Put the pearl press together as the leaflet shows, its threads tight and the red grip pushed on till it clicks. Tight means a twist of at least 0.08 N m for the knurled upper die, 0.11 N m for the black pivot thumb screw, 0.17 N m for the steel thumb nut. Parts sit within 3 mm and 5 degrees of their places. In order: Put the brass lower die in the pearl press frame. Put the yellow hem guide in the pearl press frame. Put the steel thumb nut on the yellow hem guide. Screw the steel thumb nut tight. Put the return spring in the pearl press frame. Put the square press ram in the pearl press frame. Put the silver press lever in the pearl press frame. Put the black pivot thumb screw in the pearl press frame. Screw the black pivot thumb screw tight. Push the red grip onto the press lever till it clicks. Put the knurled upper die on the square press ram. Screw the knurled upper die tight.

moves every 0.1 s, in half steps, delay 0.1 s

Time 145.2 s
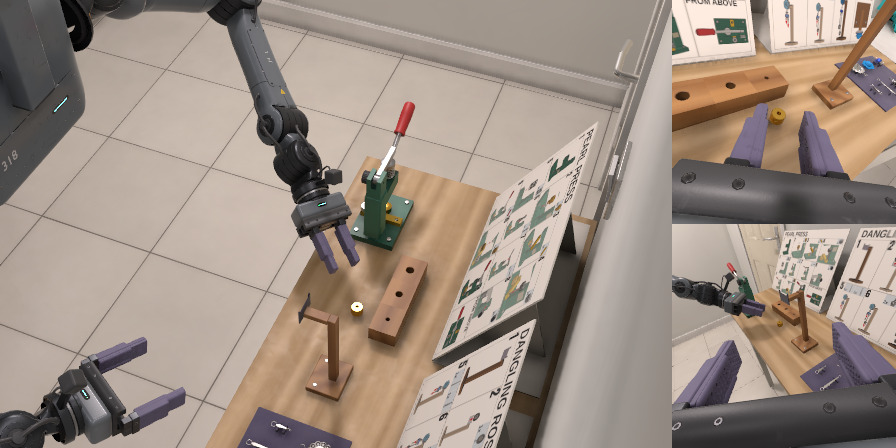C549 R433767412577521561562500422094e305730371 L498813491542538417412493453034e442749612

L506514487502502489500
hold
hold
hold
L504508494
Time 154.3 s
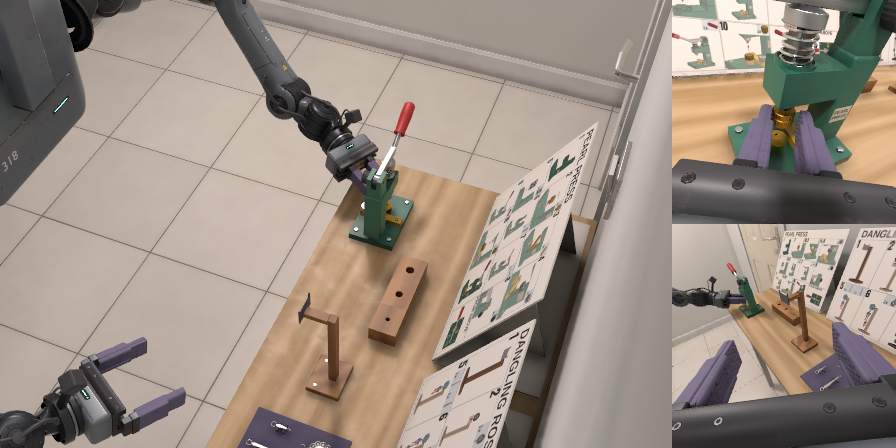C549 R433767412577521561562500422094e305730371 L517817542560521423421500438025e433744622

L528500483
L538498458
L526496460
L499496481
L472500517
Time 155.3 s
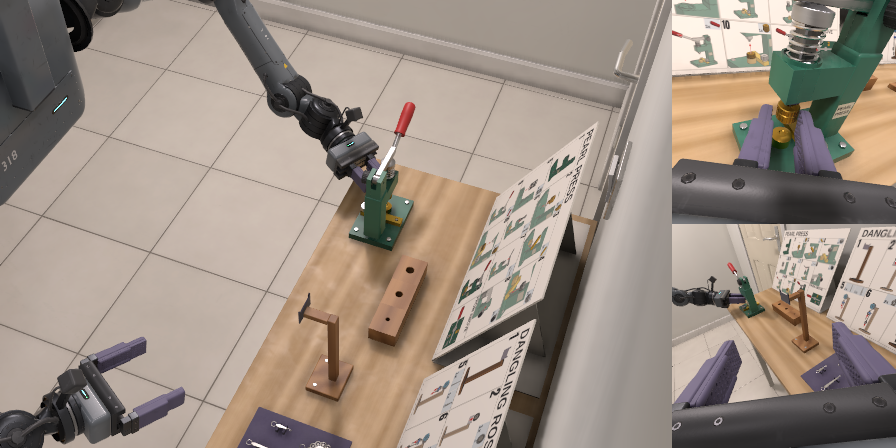C549 R433767412577521561562500422094e305730371 L518817543559521422421500439026e433744623

L524498461
L497498482
L472500517
L462502542
L478504538
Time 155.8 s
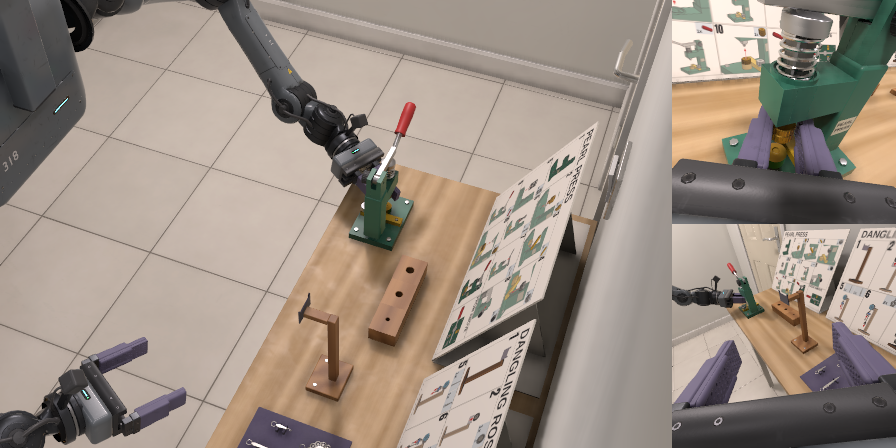C549 R434767412577521561562500422094e305730371 L519816539560521423421500439026e434746621

L503502518
L530498482
L539498457
L524498461
L497498482
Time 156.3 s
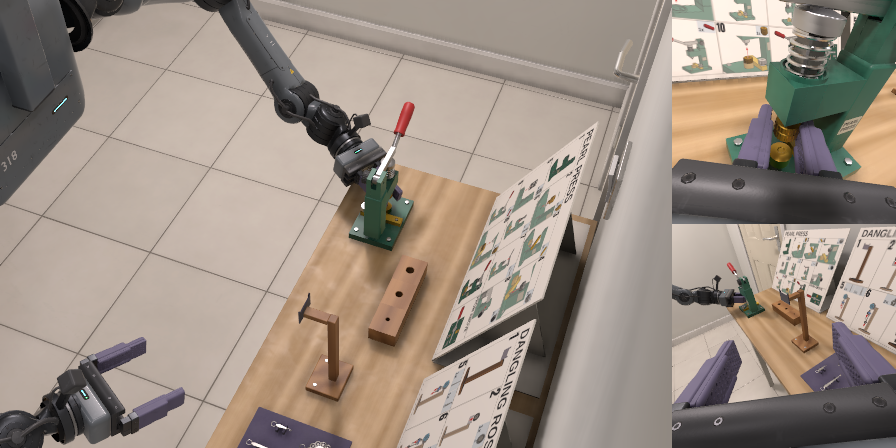C549 R433767412577521561562500422094e305730371 L522817537559521422420500439026e435746620

L472500517
L462502542
L476502539
L503502518
L530500484
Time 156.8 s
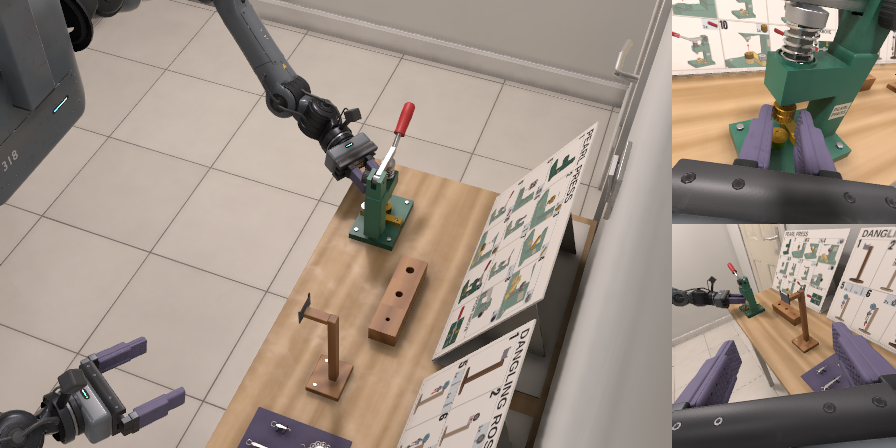C549 R433767412577521561562500422094e305730371 L517817543560521423421500439025e433744623

L539500457
L524498461
L497498482
L476498516500498500497
L462498536500500500508
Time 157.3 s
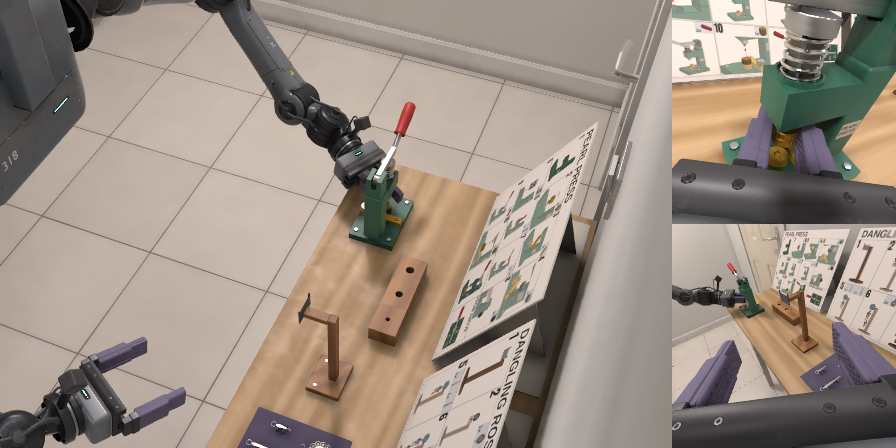C549 R434767412577521561562500422094e305730371 L521817537560521423421500439026e435747619

L478502538
L503502518500502500514
L528500483
L538498458
L519498461500500500486e518510480
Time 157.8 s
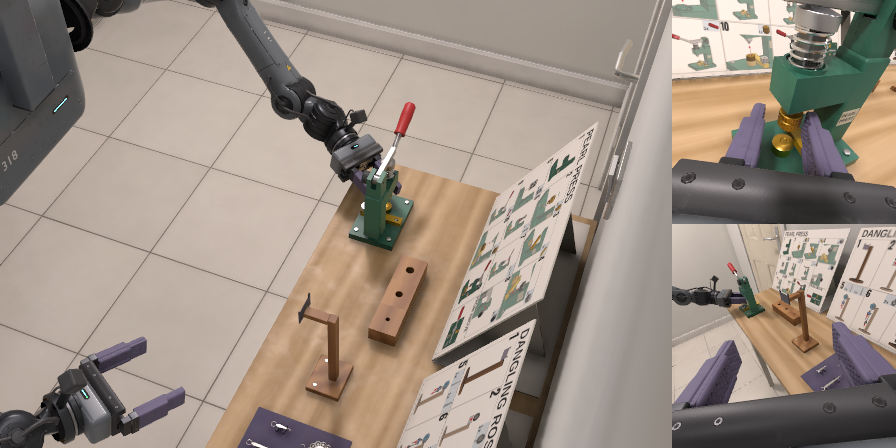C549 R433767412577521561562500422094e305730371 L521817540560521422421500439039e433745621

L491502482
L468502518
L462500542
L478500538
L504502518498500501500
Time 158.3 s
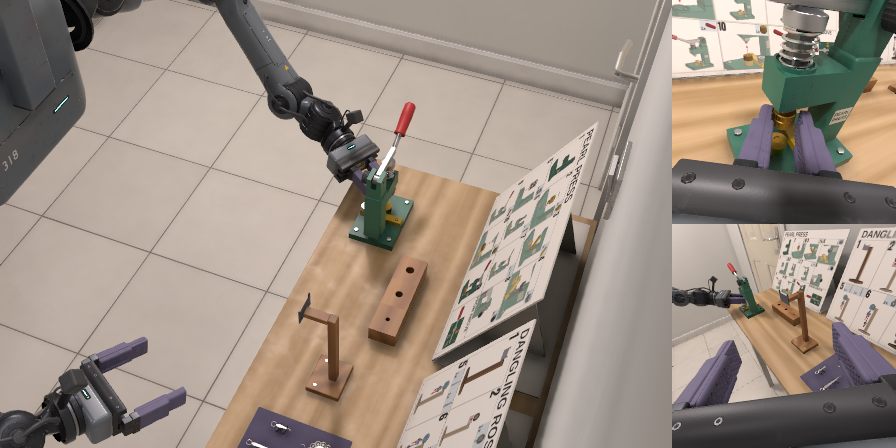C549 R433767412577521561562500422094e305730371 L517817542560521423421500439025e433744622

L530500482
L539498457
L525498463
L499498481
L489498506
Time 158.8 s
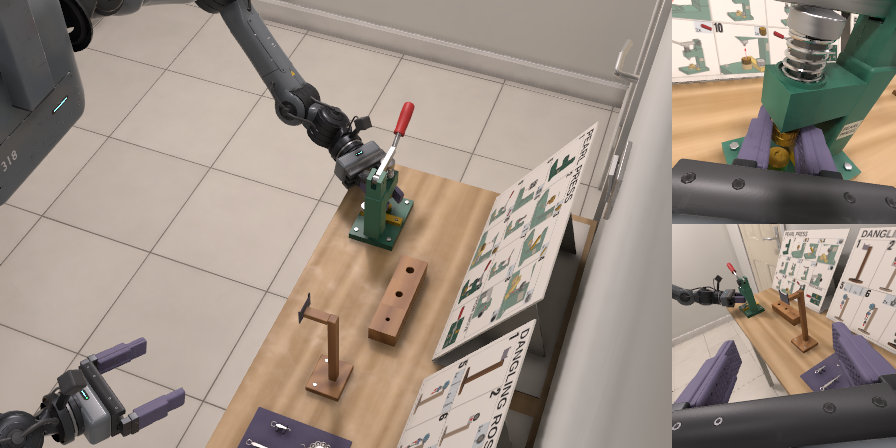C549 R433767412577521561562500422094e305730371 L522817537560521423421500439026e435747619

L486498518
L489502517
hold
L501500502
hold
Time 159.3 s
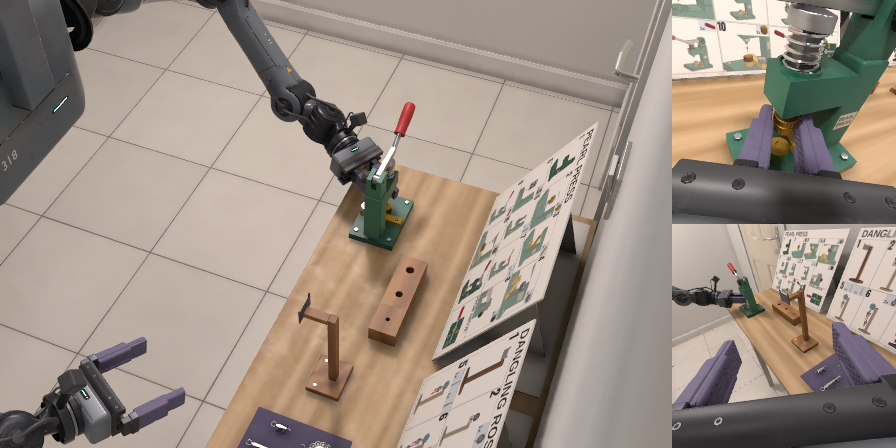C549 R433767412577521561562500422094e305730371 L520817540560521423421500439025e434745621

L496500501
L486500509
L479500517
L490500519
L507500512
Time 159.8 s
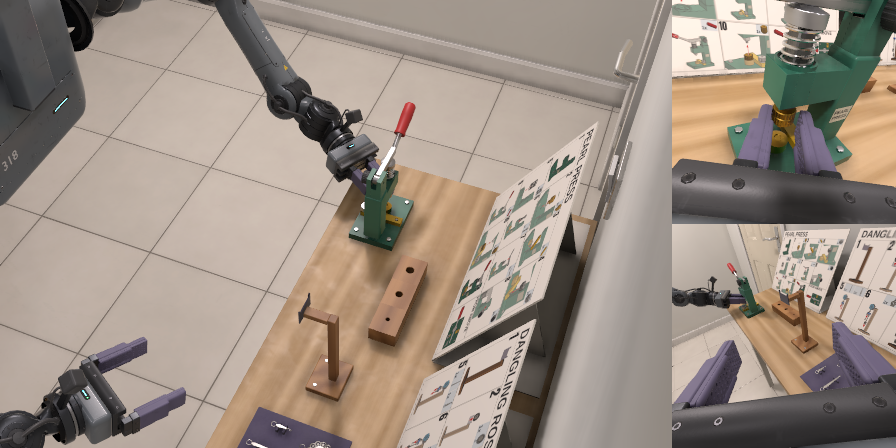C549 R433767412577521561562500422094e305730371 L517817542560521423421500439025e433744622

L527500486
L538498458
L528496460
L502496478
L479498512
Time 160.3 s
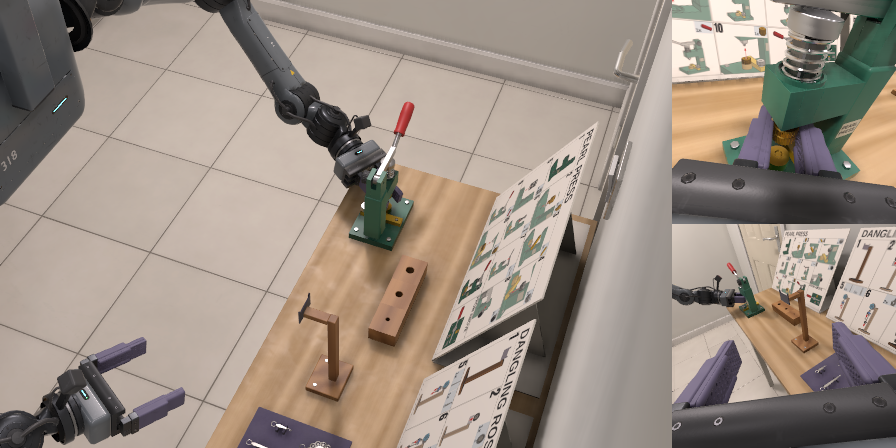C549 R433767412577521561562500422094e305730371 L522817537560521422421500439025e435746619

L461502538
L474506540
L500504522
L529498485
L539498457
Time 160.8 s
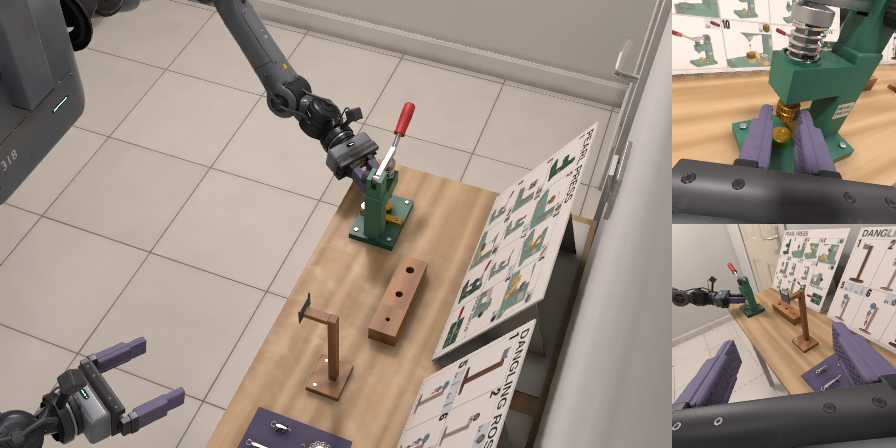C549 R433767412577521561562500422094e305730371 L518817543559521422421500439026e433744622

L528496460
L502496478
L491498504
L484502521
L488504519
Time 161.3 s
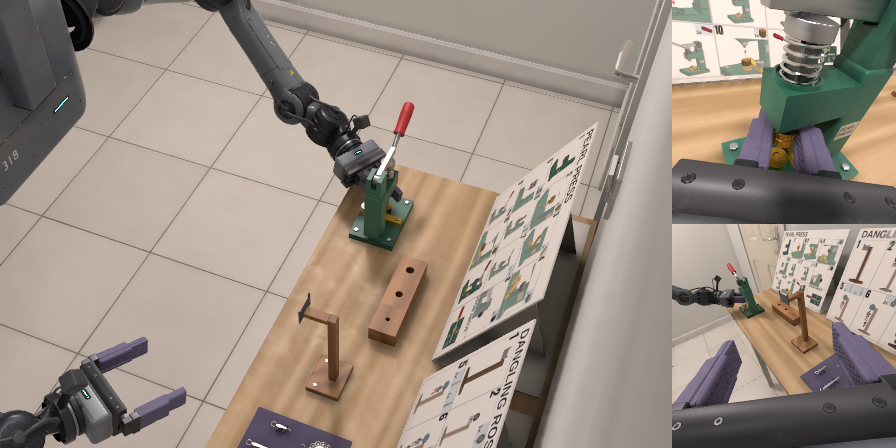C549 R433767412577521561562500422094e305730371 L521816538560521423421500439025e435746620

L495500508
hold
L500500500500500500475
hold
hold
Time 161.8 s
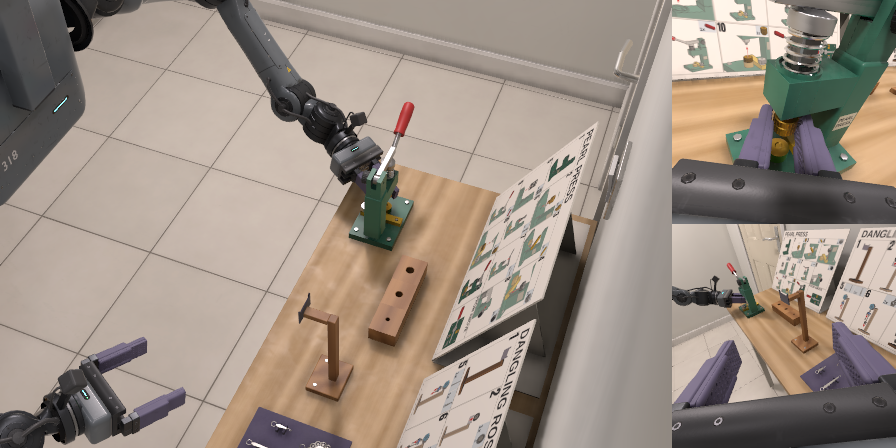C549 R433767412577521561562500422094e305730371 L519817540560521423421500439025e434745621

hold
L500500500500498500500
L503500501500490500500
L503500501500482500500
L503500501500472500500
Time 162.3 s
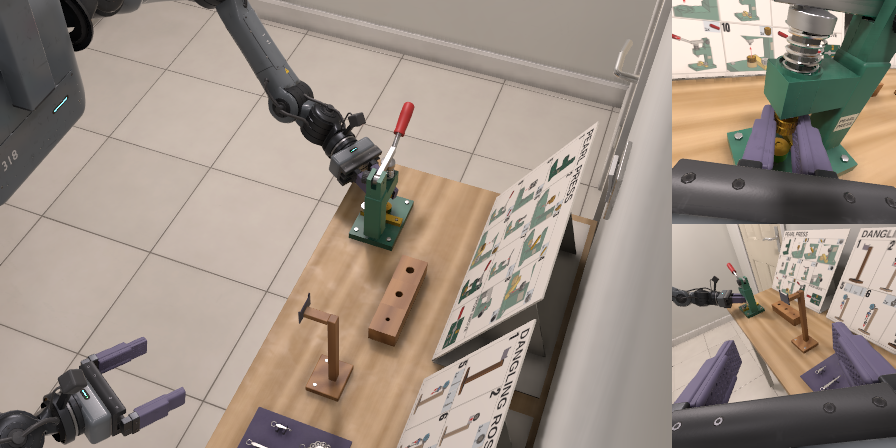C549 R433767412577521561562500422094e305730371 L520817540563521426424500435021e433746621

L503500501500468500500
L503500503500466500500
L501500504500466500500
L501500504500464500500e499524485
L501500504500464500500
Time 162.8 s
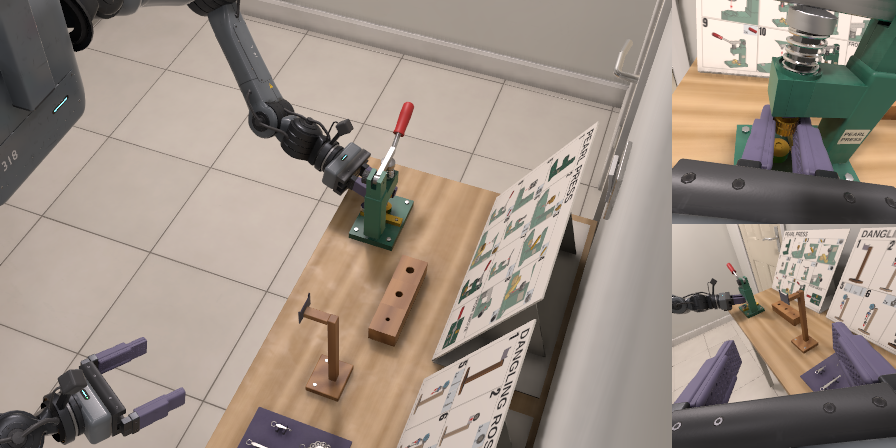C549 R433767412577521561562500422094e305730371 L520817540583521448447500415022e431749620

L501500504500464500500
L501500504500466500500
L501500502500470500500
L501500502500476500500
L501500502500486500500
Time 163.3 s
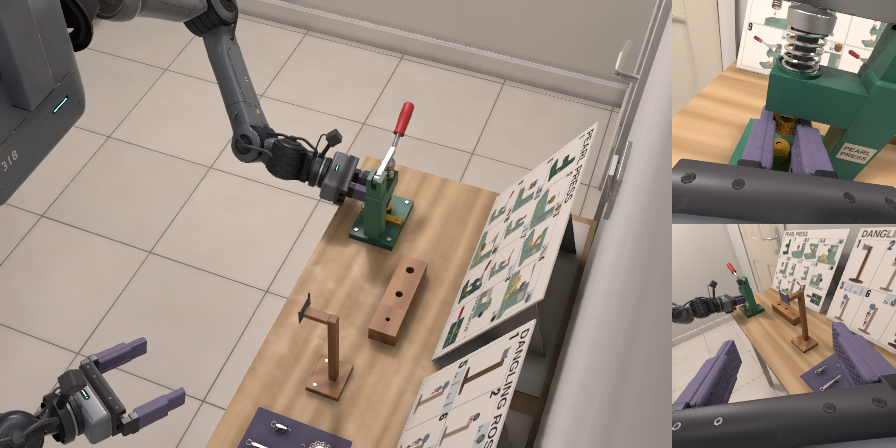C549 R433767412577521561562500422094e305730371 L521817541595521475475500403021e430758615

hold
hold
L498500501500498500515
L498500501500498500508
hold
hold
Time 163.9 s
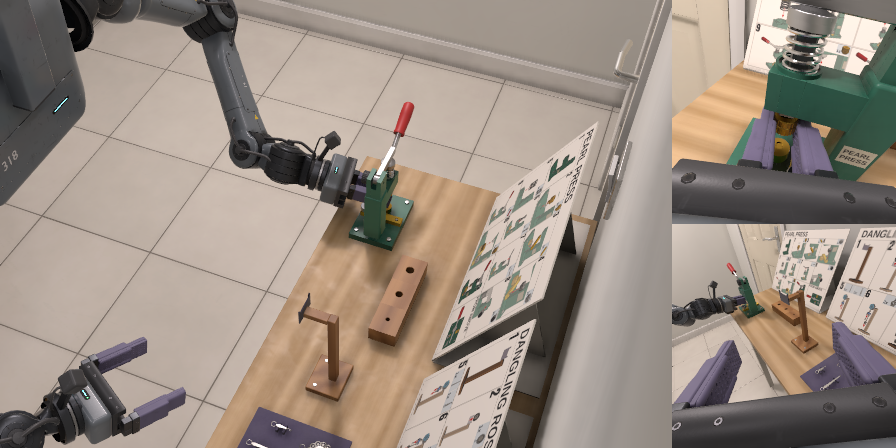C549 R433767412577521561562500422094e305730371 L521817541596521479479500402021e429760613

hold
hold
hold
hold
L486500503
L466498506
